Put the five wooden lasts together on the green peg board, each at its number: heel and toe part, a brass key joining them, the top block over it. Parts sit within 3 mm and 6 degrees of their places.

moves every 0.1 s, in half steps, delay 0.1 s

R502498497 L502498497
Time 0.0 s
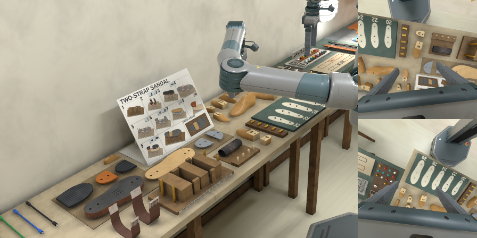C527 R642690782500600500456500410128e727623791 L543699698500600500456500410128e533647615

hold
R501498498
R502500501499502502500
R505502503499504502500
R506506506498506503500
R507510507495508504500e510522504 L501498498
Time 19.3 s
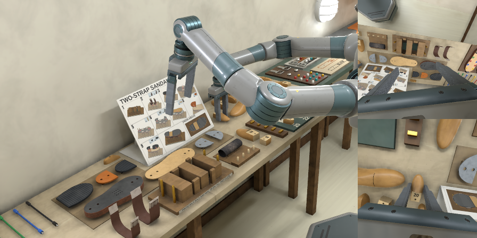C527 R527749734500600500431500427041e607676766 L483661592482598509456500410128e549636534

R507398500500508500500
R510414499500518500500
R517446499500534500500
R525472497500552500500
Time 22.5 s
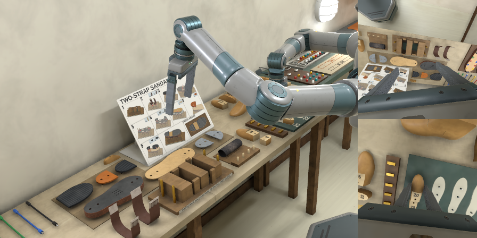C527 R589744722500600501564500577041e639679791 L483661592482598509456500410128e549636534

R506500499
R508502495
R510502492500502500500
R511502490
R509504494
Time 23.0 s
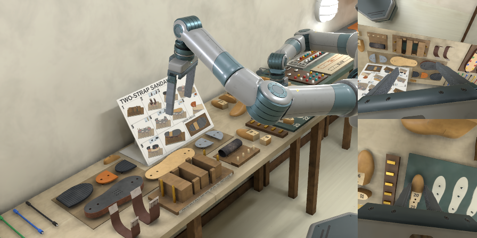C527 R590745722500600500564500576041e638679791 L483661592482598509456500410128e549636534

R504506498
R503510499
R502514501
R502514501
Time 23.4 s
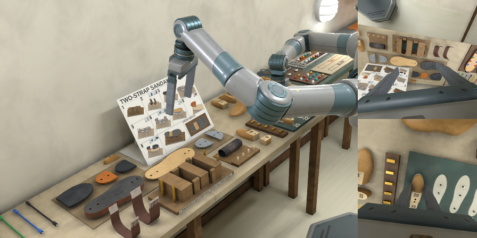C527 R591746721500600501565499576041e638680791 L483661592482598509456500410128e549636534

R502512501
hold
hold
hold
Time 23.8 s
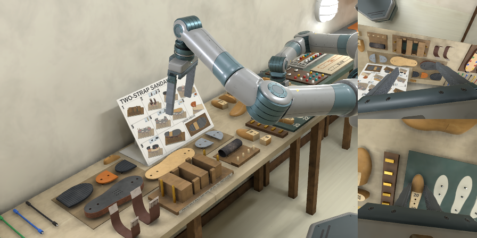C527 R591748721500600500565500576041e638681791 L483661592482598509456500410128e549636534

R503500499500500500512
hold
hold
hold
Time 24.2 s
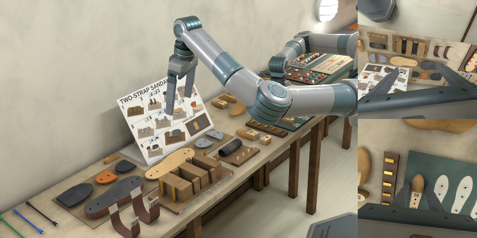C527 R591749721500600500565500576053e639682791 L483661592482598509456500410128e549636534

R502490501
R502476501
R502456501500498500500
R502436501500496500500
R496436500500488500500
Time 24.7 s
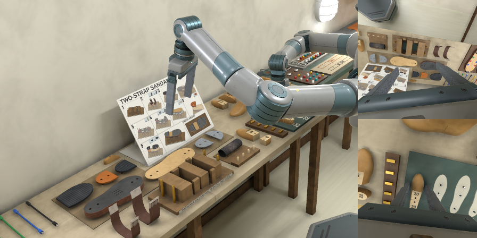C527 R591745721500600500565500576053e638680791 L483661592482598509456500410128e549636534

R488454497500474500500
R475476494500454500491e477478491
R462490493500432500500e470486484
R447496491500416500486e463490480
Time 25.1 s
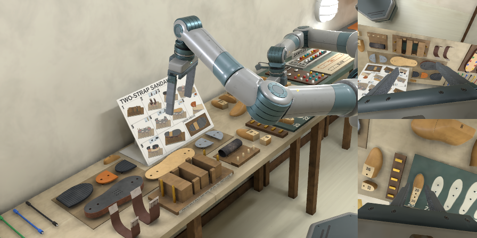C527 R588737720500600500553500585044e636674790 L483661592482598509456500410128e549636534

R433500487500404500500e452492471
R425500484499398502494
R421500484499396502500
R427502485499398502500
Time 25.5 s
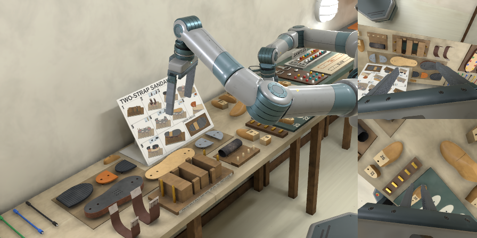C527 R577736718501600500501500600024e628672786 L483661592482598509456500410128e549636534

R435508488499402502500
R447514491499414502500
R460520492499430502500
R475520494501452503500
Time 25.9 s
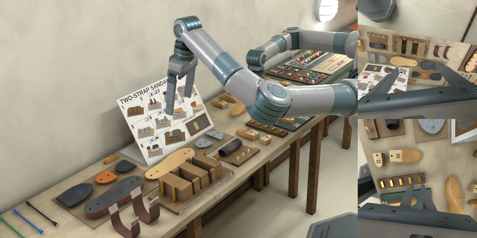C527 R565738716501600500445501583024e621672780 L483661592482598509456500410128e549636534

R488516497502472501500
R496510500
R500504500500496500500
R502500501499498502500
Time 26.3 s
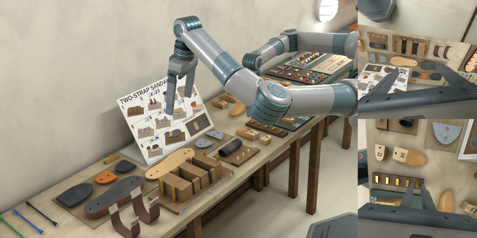C527 R561741715500600500427500569024e618674778 L483661592482598509456500410128e549636534

hold
hold
hold
R503514502500502500500
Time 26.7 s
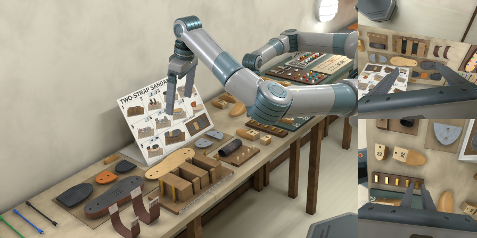C527 R561741715500600500427500568024e618674778 L483661592482598509456500410128e549636534

R503528502
R503534502
R503528502
R503518502
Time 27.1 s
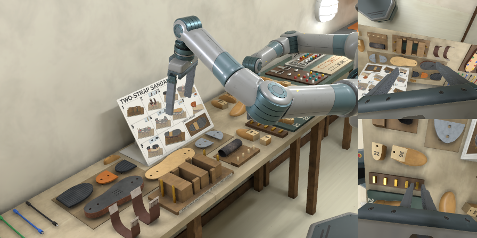C527 R561745715500600500427500569024e619676778 L483661592482598509456500410128e549636534

hold
R503502499
R503500499500500500476
hold
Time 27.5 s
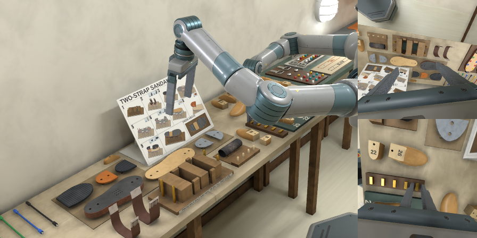C527 R561748715500600500427500569024e619678778 L483661592482598509456500410128e549636534

hold
hold
R502496501
R502484501
R502466501
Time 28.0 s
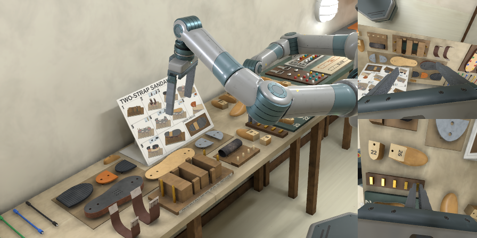C527 R561748715500600500427500569009e619678778 L483661592482598509456500410128e549636534

R504438500500498500500
R506422501500494500500
R514432499500484500500
R526456500500470500500
